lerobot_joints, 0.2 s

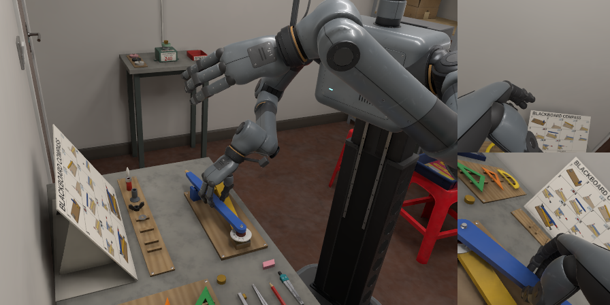R joints -12 40 -39 123 -12 -68 60, 421 -208 76, 0 -6 -100, 99 -14 1, 22, tips 17 27 123, 25 65 125, 6 66 124, -14 43 56. L joints 63 46 -24 86 -97 67 -129, 612 1 558, -10 -76 -64, -99 12 2, 96, tips 17 13 122, 29 -106 124, 6 -107 125, -18 -107 121. Torso joints 753. Camera 1057 527 791, -59 -64 -49, -76 65 6
{"right_j1.pos": -12.0, "right_j2.pos": 40.4, "right_j3.pos": -38.7, "right_j4.pos": 122.8, "right_j5.pos": -11.8, "right_j6.pos": -68.3, "right_j7.pos": 60.2, "right_grip.pos": 23, "right_thumb_x.pos": 17.0, "right_thumb_y.pos": 26.8, "right_thumb_z.pos": 123.5, "right_index_x.pos": 25.2, "right_index_y.pos": 65.2, "right_index_z.pos": 124.9, "right_middle_x.pos": 5.6, "right_middle_y.pos": 65.6, "right_middle_z.pos": 124.4, "right_ring_x.pos": -13.6, "right_ring_y.pos": 42.8, "right_ring_z.pos": 56.4, "left_j1.pos": 62.6, "left_j2.pos": 45.6, "left_j3.pos": -23.7, "left_j4.pos": 86.0, "left_j5.pos": -96.8, "left_j6.pos": 67.3, "left_j7.pos": -128.7, "left_grip.pos": 100, "left_thumb_x.pos": 16.8, "left_thumb_y.pos": 12.6, "left_thumb_z.pos": 122.0, "left_index_x.pos": 29.1, "left_index_y.pos": -105.9, "left_index_z.pos": 123.5, "left_middle_x.pos": 5.6, "left_middle_y.pos": -106.9, "left_middle_z.pos": 124.6, "left_ring_x.pos": -18.0, "left_ring_y.pos": -107.0, "left_ring_z.pos": 121.0, "t1.pos": 753.4}

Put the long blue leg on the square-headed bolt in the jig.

{"right_j1.pos": -12.1, "right_j2.pos": 40.2, "right_j3.pos": -38.8, "right_j4.pos": 122.0, "right_j5.pos": -12.2, "right_j6.pos": -67.4, "right_j7.pos": 60.4, "right_grip.pos": 8, "right_thumb_x.pos": 19.9, "right_thumb_y.pos": 52.5, "right_thumb_z.pos": 114.6, "right_index_x.pos": 24.2, "right_index_y.pos": 50.4, "right_index_z.pos": 120.0, "right_middle_x.pos": 5.6, "right_middle_y.pos": 52.9, "right_middle_z.pos": 119.5, "right_ring_x.pos": -13.5, "right_ring_y.pos": 42.9, "right_ring_z.pos": 56.4, "left_j1.pos": 62.5, "left_j2.pos": 45.6, "left_j3.pos": -23.7, "left_j4.pos": 86.1, "left_j5.pos": -96.8, "left_j6.pos": 67.3, "left_j7.pos": -128.6, "left_grip.pos": 100, "left_thumb_x.pos": 16.8, "left_thumb_y.pos": 12.6, "left_thumb_z.pos": 122.0, "left_index_x.pos": 29.1, "left_index_y.pos": -105.9, "left_index_z.pos": 123.5, "left_middle_x.pos": 5.6, "left_middle_y.pos": -106.9, "left_middle_z.pos": 124.6, "left_ring_x.pos": -18.0, "left_ring_y.pos": -107.0, "left_ring_z.pos": 121.0, "t1.pos": 753.4}
